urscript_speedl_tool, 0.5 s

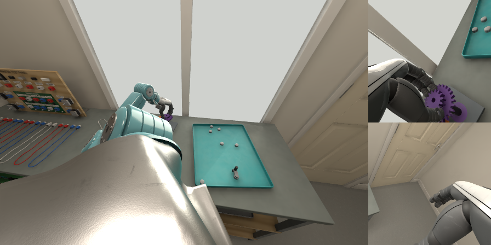R 408 72 -62, 0 100 0, 95 0 32, 96, tips 15 -12 123, 21 106 124, 4 106 125. L -106 458 584, 0 100 0, -61 0 -79, 30, tips 14 -24 124, 25 -68 125, 6 -69 125. Base. Head 71 42. Camera 577, 0 66 75, 100 0 0

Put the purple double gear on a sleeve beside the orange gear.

speedl(in_tool([0.000, 0.000, 0.000, 0.00, 0.00, 0.00]), a=5) # right
rq_move(0) # right
set_thumb([0.000, 0.000, 0.000]) # right
set_index([0.000, 0.000, 0.000]) # right
set_middle([0.000, 0.000, 0.000]) # right
speedl(in_tool([-0.001, 0.000, 0.024, 0.00, 0.00, -0.02]), a=5) # left
rq_move(213) # left
set_thumb([0.002, -0.001, -0.002]) # left
set_index([0.000, 0.000, 0.000]) # left
set_middle([0.000, 0.000, 0.000]) # left
set_base([0.000, 0.000, 0.000])
set_head([0.00, 0.00])
